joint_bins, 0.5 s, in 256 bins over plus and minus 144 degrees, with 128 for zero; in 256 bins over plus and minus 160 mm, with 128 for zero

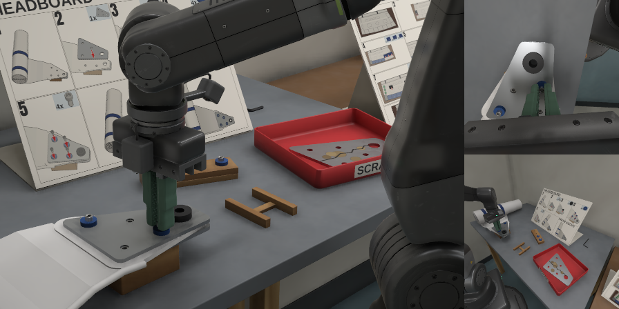R joints -63 6 104 0 69 -50, 262 252 76, 0 1 -100, -92 -38 0, 8. Torso joints 319. Base. Camera -519 575 530, 81 -44 -40, -47 -88 1

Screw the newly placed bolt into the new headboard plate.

128 128 128 128 128 185 0 128 128 128 128
